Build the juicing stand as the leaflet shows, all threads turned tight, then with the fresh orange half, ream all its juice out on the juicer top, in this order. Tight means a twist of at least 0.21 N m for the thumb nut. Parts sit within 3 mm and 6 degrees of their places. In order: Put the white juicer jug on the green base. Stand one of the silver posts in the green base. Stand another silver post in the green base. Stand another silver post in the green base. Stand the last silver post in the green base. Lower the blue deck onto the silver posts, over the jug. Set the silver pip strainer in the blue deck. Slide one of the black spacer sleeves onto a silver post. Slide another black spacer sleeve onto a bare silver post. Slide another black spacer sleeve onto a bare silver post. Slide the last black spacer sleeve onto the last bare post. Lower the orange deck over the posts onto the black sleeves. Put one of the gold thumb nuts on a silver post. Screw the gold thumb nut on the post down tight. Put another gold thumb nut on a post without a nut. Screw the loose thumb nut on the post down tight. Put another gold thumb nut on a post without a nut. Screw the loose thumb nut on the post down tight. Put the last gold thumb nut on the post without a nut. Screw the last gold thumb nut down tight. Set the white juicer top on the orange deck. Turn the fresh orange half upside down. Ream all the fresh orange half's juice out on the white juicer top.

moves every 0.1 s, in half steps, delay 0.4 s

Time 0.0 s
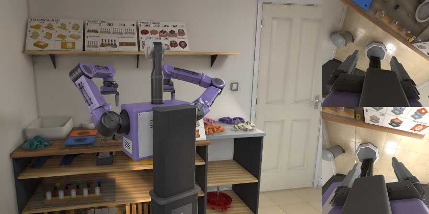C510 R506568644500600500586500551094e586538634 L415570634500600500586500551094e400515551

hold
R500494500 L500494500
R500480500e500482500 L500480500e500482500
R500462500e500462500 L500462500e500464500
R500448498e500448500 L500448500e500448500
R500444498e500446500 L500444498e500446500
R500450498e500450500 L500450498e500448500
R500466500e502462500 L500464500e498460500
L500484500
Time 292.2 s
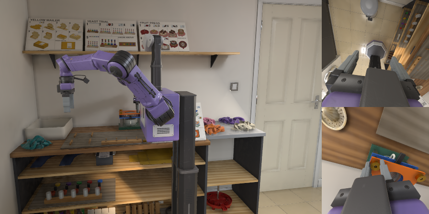C510 R451607773500600500423500436028e432527695 L386558541500600500482500598094e458503498

R501498498500500500500
hold
hold
R501498498500458500510
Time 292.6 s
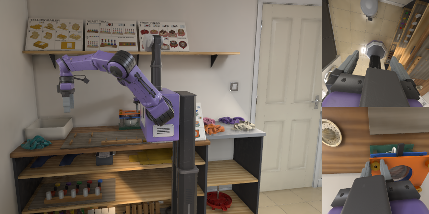C510 R451607773500600499405500468028e432528695 L386558541500600500482500598094e458503498

R501498498500414500509e500498500
R500500500500382500500
R500500500500374500500
R500500500500372500500
R500500500500372500500e504494500
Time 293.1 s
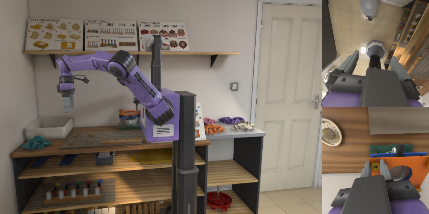C510 R451607773500600499406500467028e432528695 L386558541500600500482500598094e458503498

R500500500500372500500
R500500500500372500500
R500498500500372500500
R500498500500374500500e508492501
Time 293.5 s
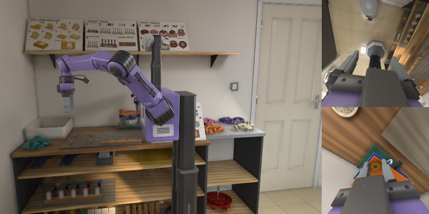C510 R451607773500600500457500410037e433527695 L386558541500600500482500598094e458503498

R501500498500374500500
R500500500500372500500
R500500500500372500500e510490502
R500498500500372500500
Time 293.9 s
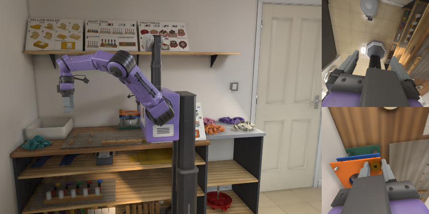C510 R451607773500600500533500406037e434525695 L386558541500600500482500598094e458503498

R502500501500372500500
R500500500500372500500
R500500500500374500500e514490504
R501498498500374500500
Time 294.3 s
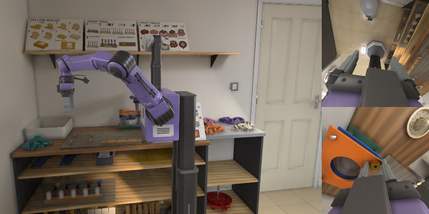C510 R451607773500600501590500457037e436523695 L386558541500600500482500598094e458503498

R500498500500374500500
R500500500501372498500
R500500500501372498500
R500500500500380500500e518490503
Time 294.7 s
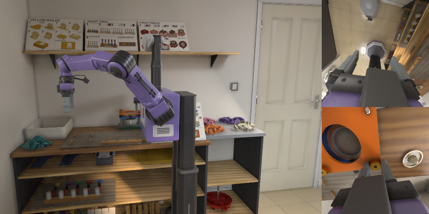C510 R451607773500600501594500533037e439521696 L386558541500600500482500598094e458503498

R501498498500416500500
R500500500500464500483
R500500500500530500500
R500500500500584500500
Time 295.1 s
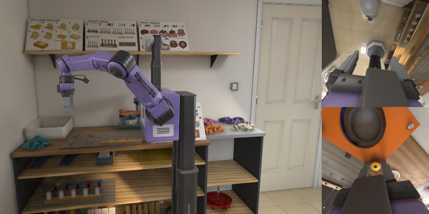C510 R451607773500600501544500590037e442519697 L386558541500600500482500598094e458503498

R500500500500616500500
R500500500500626500500
R500500500500628500500e474516494
R500500500500628500504
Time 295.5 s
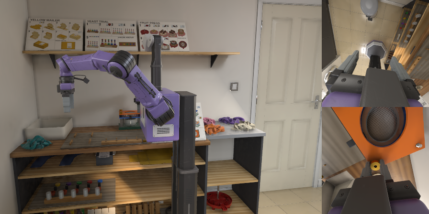C510 R451607773499600500515500599027e444518697 L386558541500600500482500598094e458503498

R500500500500628500500
R500500500500628500500
R500500500500628500500
R500500500500626500500e482516497
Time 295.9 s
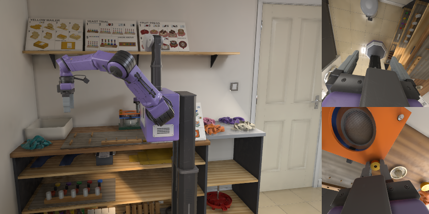C510 R451607773500600500577500563027e440520696 L386558541500600500482500598094e458503498

R500500500500626500500
R501500498501626498500
R501500498501628498500
R501500498500628500500
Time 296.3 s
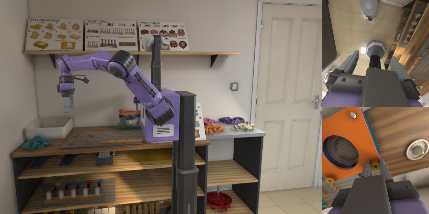C510 R451607773500600500600500500027e437522696 L386558541500600500482500598094e458503498

R501500498500628500500e489514500
R501500498500628500500
R501500498500628500500
R501500498500628500500
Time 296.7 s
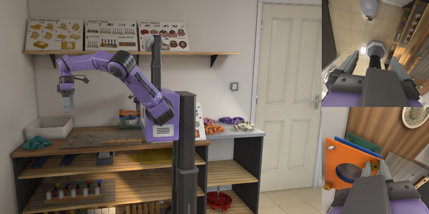C510 R451607773501600501564500423027e435525695 L386558541500600500482500598094e458503498

R501500498500628500500e493510501
R501500498500628500500
R501500498500628500500
R501500498500620500500e494508500
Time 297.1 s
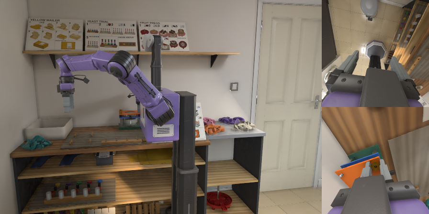C510 R451607773501600500501500400027e433526695 L386558541500600500482500598094e458503498

R501500498500584500500
hold
hold
hold
